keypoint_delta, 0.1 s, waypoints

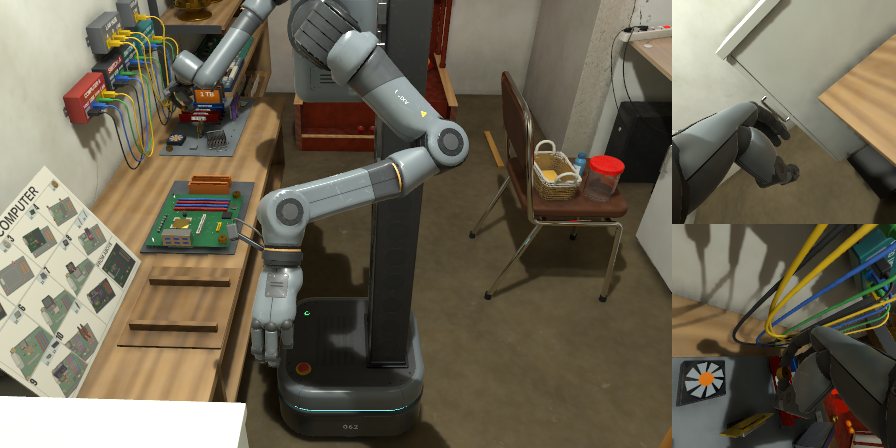R -488 788 1680, 13 97 22, -69 -7 72, 7, tips 17 29 107, 25 61 109, 6 45 64, -14 43 56. L -110 716 631, 1 100 0, 9 0 100, 40, tips 16 -18 124, 26 -75 124, 6 -75 124, -13 -40 67. Base. Camera 872, 0 60 80, 100 0 0

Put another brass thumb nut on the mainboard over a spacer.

R499460486498500505509501495t501507497i499492497m500500500r500500500 L500500500501500505500500496t500500499i500500500m500500500r500500499 B500500499
